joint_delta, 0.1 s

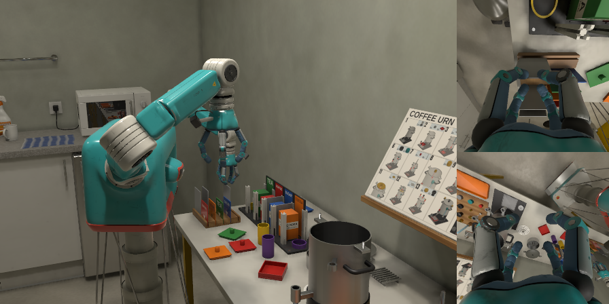R joints 110 99 -69 111 125 -114 -45, 312 -392 477, 0 0 -100, 0 100 0, 60, tips 0 -37 123, 36 0 123, 0 36 123, -36 0 123. L joints 49 104 -69 122 -87 65 8, 311 469 147, -3 -1 -100, 92 -39 -3, 24, tips 0 19 123, 18 0 123, 0 -19 123, -19 0 123. Torso joints 453. Base. Camera 336 -1559 784, -1 97 -24, 100 0 -2

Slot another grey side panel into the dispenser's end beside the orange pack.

R500500500500500500500499t500500500i500500500m500500500r500500500 L481482490492473478509491t500497500i496500500m500504500r504500500 B500500500
